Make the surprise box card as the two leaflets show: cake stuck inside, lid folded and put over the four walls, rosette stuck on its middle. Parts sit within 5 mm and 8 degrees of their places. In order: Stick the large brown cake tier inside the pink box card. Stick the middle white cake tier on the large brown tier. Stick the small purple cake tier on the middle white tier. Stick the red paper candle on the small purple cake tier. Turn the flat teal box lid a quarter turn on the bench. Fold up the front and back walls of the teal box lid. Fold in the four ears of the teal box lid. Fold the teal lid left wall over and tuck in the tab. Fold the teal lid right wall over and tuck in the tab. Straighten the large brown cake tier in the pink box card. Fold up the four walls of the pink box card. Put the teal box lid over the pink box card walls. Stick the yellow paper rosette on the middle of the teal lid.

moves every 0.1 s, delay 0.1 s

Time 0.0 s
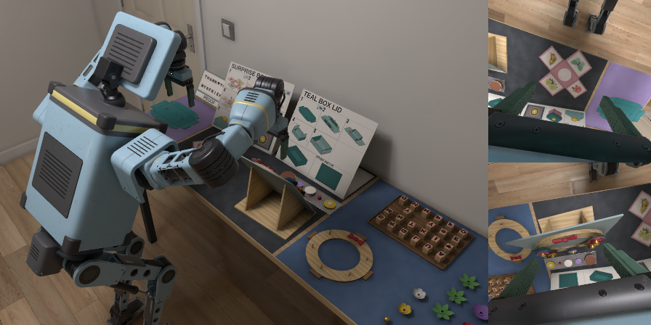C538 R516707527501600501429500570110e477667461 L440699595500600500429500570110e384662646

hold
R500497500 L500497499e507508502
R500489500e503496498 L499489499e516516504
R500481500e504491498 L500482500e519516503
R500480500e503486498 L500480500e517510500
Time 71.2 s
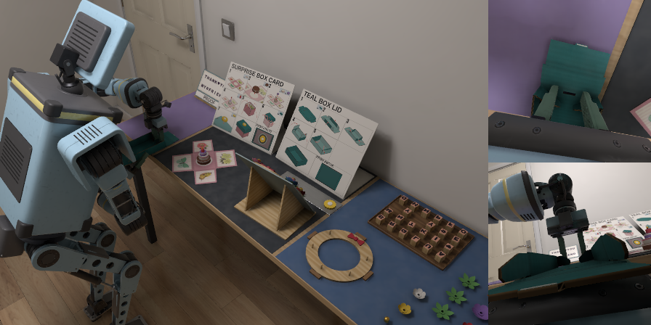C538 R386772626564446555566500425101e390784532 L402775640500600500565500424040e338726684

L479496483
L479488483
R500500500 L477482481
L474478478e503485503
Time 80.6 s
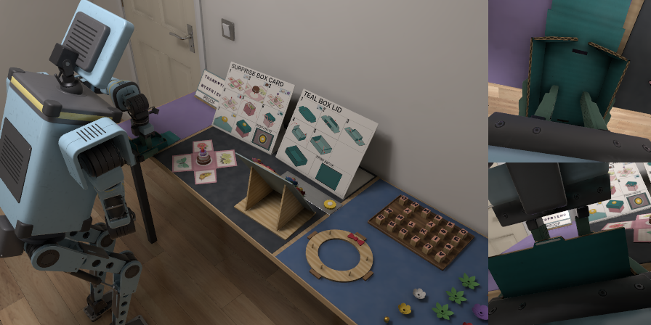C538 R395773634576500565565500424110e382784527 L391776631501600501565500424039e337723686

hold
R502504503500499500500
hold
hold
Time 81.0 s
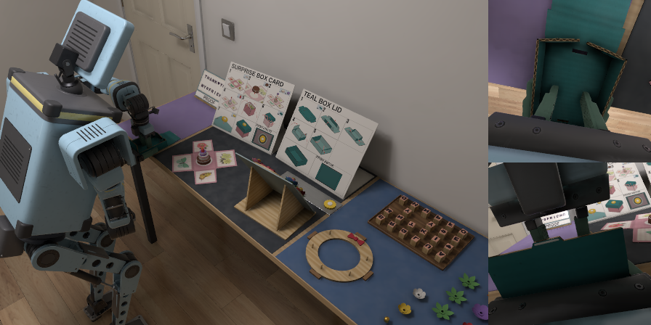C538 R395773634576500565565500424101e382784527 L391776631501600501565500424039e337723686

R502504503500499500494
hold
hold
hold
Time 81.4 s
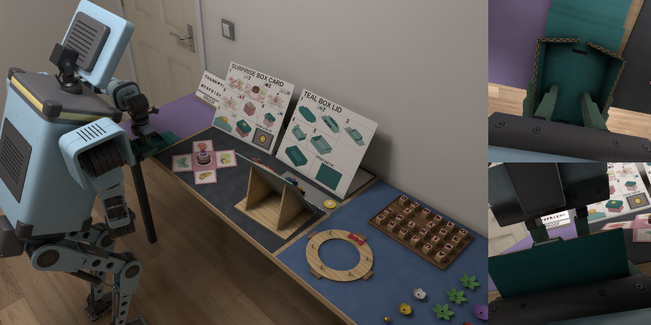C538 R395773634576500565565500424101e382784527 L391776631501600501565500424039e337723686

L497498498
L498486499
L504472502
L507464505
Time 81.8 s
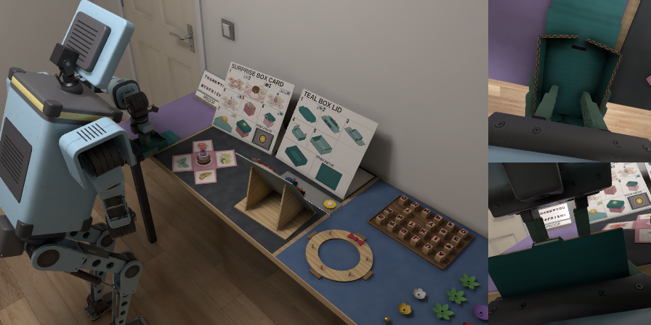C538 R395773635575499566566500425100e382785527 L391772631500600500564500424040e337722686

L507461504
R501504501 L502463501
R505504504 L489475491
R510504508 L476489480
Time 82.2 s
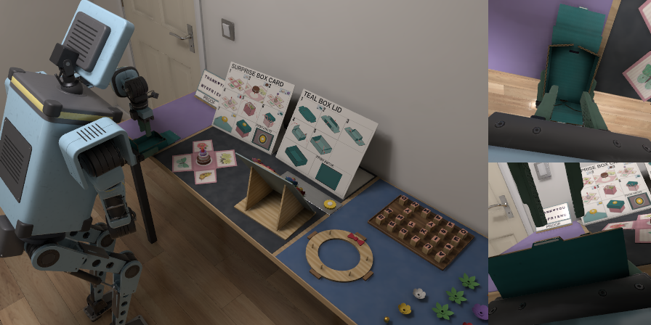C538 R396773635575499566566500425100e382784527 L392756631500600500564500423040e339714687

R512504510e509499508 L473498479e501498500
R512504510 L478500483
R513504510 L489501492
R512504509 L497501497
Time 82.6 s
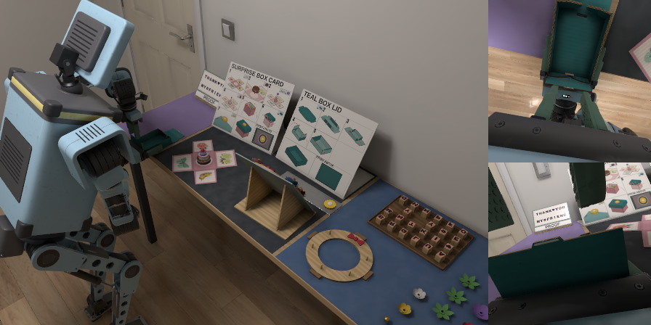C538 R400773639575500566566500425100e385784531 L382755623500600500564500423040e340712687

R508504506 L500501500
hold
hold
hold
L502510502500499500500
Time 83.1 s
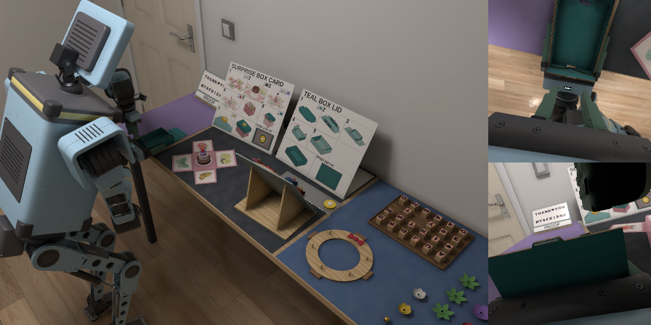C538 R402773641575500566566500425100e386784532 L382755623500600500564500423040e340713687

L503519504500497500500
L508519509
L513513513
L517510514
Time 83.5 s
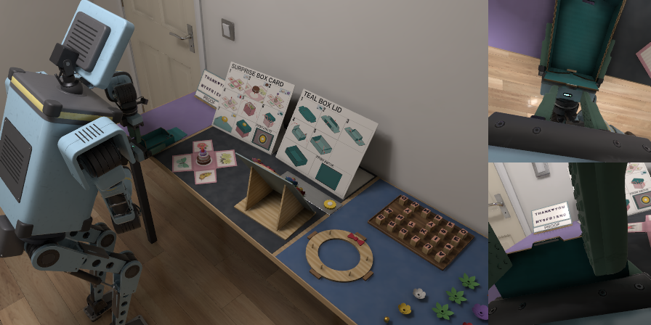C538 R402773641575500566566500425100e386784532 L384761625500600500566500425040e339716687

L518510515
L517513515
L515516513
L510520509
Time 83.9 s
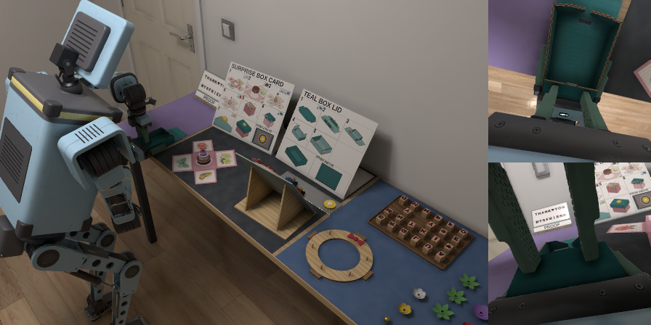C538 R403773641575500566566500425100e386784532 L390765631500600500566500425040e338718687

L506522505
L499519499
L492514494
L489507492
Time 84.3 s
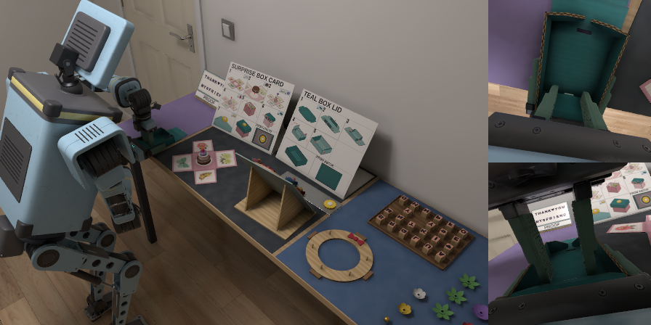C538 R403773641575500566566500425100e386784532 L393773633500600500566500425040e337722686

R500504500500500500500 L488501491
L487501489
L487502488e501500500
L488504490
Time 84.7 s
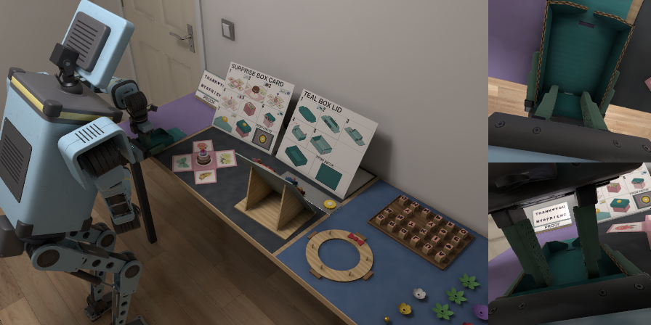C538 R402773641575500566566500425100e386784532 L390773631502600502567500426040e336722686

L489505491
hold
hold
L491510493
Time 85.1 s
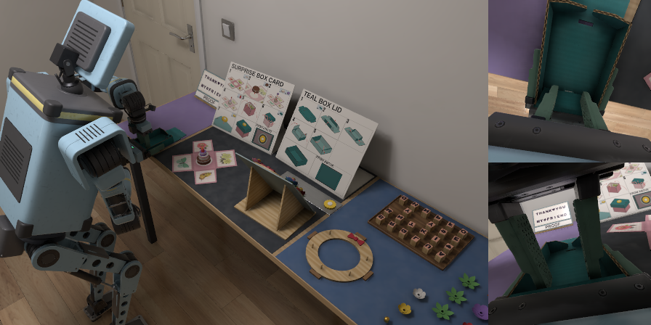C538 R401773640575500566566500425100e386784532 L390772630503600502567500426040e337721686

L491512492
L490514492
L490514492497501504500
L490512493
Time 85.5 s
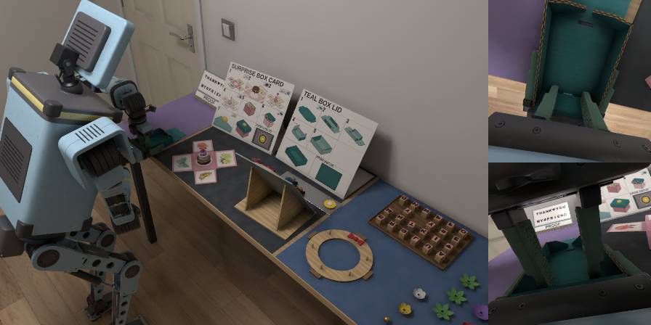C538 R401773640575500566566500425100e385784532 L390774630504600503567500426040e336722686

L494508495
L500503500
R506504503 L503500503
L507494506
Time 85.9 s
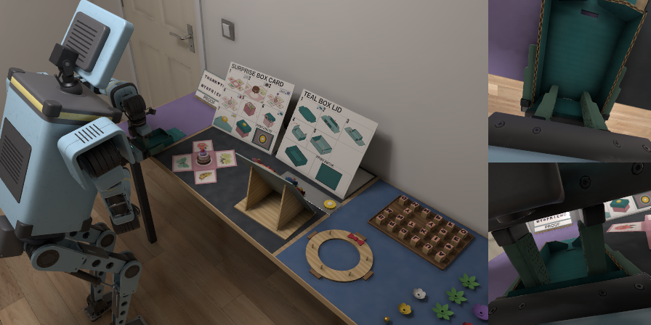C538 R401773640575500566566500425100e385784532 L389776629501600501567500425040e336724686

L508489507
L505491504
hold
L501500500
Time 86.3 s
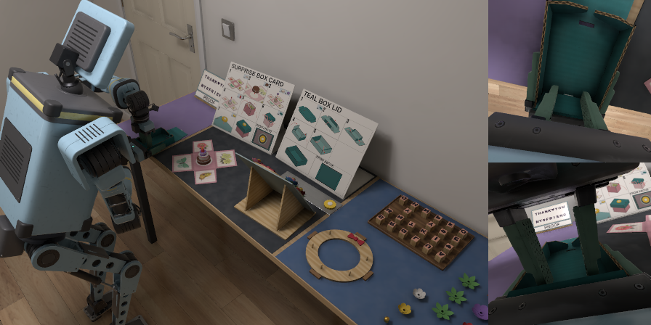C538 R402773641575500566566500425100e386784532 L391773632500600500566500425040e337722686

hold
hold
hold
L497504498
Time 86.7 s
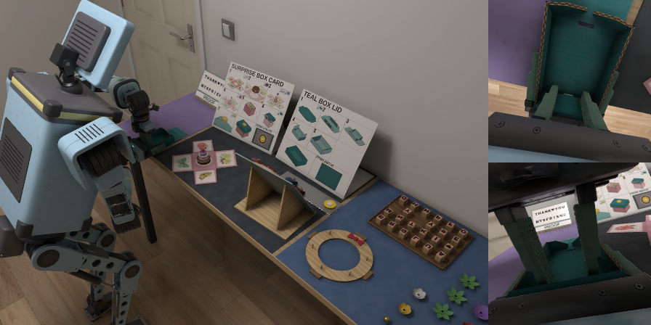C538 R402773641575500566566500425100e386784532 L392773632500600500566500425040e337722686

L495506496
L493504495
L493501494
L493500494
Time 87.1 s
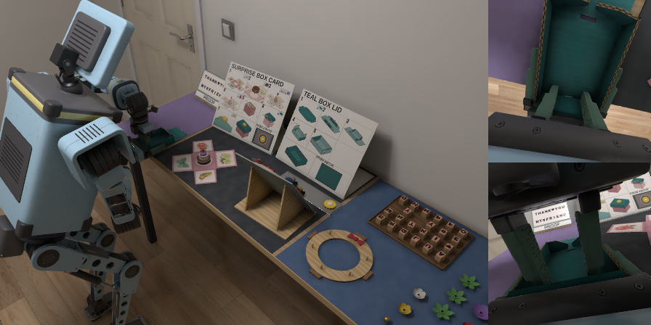C538 R402773641575500566566500425100e386784532 L390774630500600500566500425040e336723686

L493499494
L493499494
hold
hold
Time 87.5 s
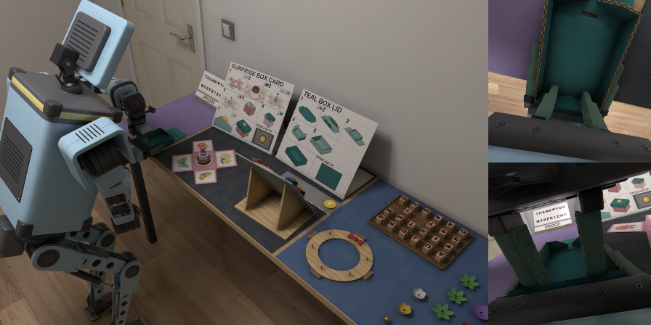C538 R401773641575500566566500425100e386784532 L388774629501600501567500426040e336723686

hold
L496502496
L496505496
L496508496
L497510497
L500510499
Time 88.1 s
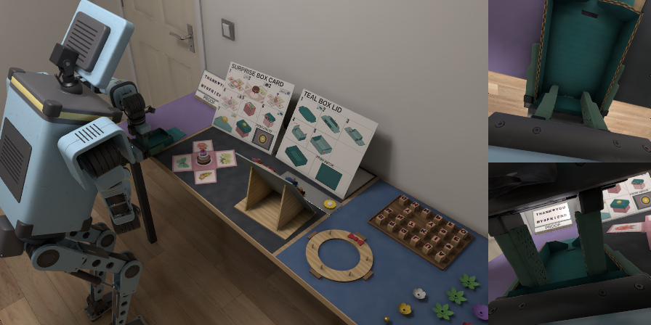C538 R401773640575499566566500425100e386784532 L388774629501600501567500426040e336723686

L503506502
L507498506
L511493509
L508493507
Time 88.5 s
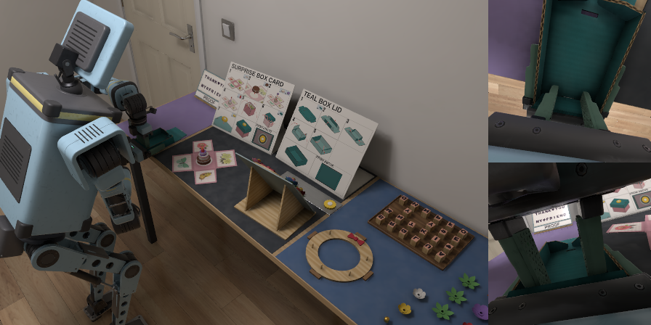C538 R402773641575500566566500425100e386784532 L389775630500600500566500425040e336723686

hold
hold
hold
L498503498
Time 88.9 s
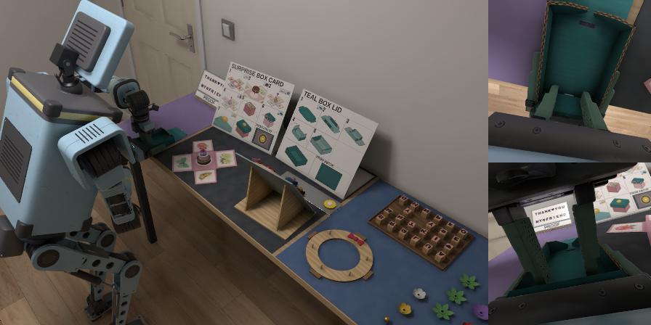C538 R402773641575500566566500425100e386784532 L391773632500600500566500425040e337722686

L495506496
L494505494
L493501494
L493499494e500497501
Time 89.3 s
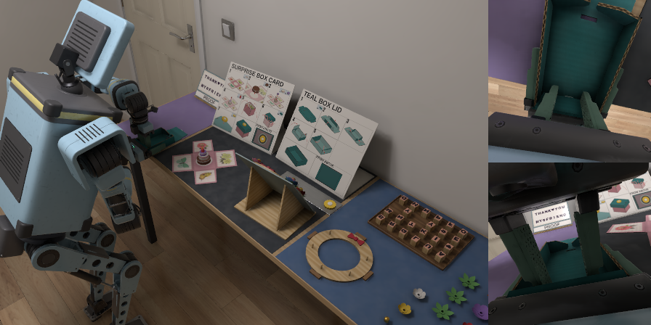C538 R402773641575500566566500425100e386784532 L390774630500600500567500425040e336723686

L493499494
L493499494
hold
hold
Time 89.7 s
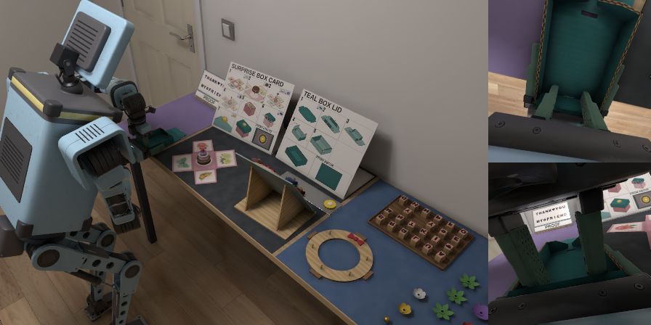C538 R402773641575500566566500425100e386784532 L389774629501600501567500426040e336722686

hold
L496502496
L496505496
L496508496
L497510497
L499508499
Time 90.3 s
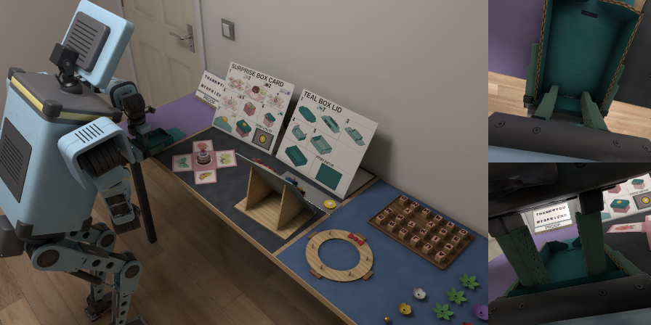C538 R401773640575499566566500425100e386784532 L388775629501600501567500426039e336723686

L503504502
L507499506
L511493509
L508493507
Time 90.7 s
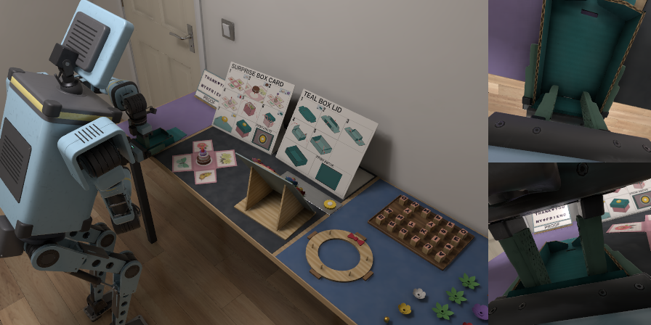C538 R402773641575500566566500425100e386784532 L389775630500600500566500425040e336723686

hold
hold
hold
L497500497499500501500
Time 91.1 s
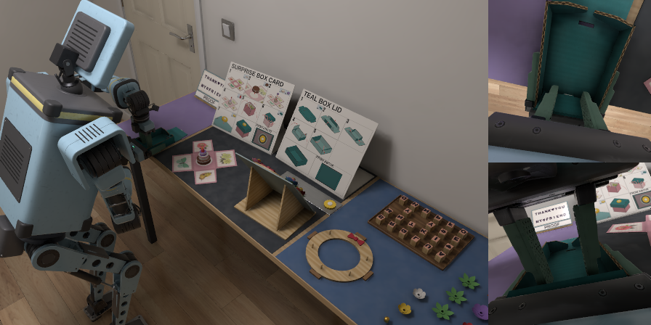C538 R402773641575500566566500425100e386784532 L391773632500600500566500425040e337722686

L493500494
L490500492499500502500
L490500493498500502500
L493501494
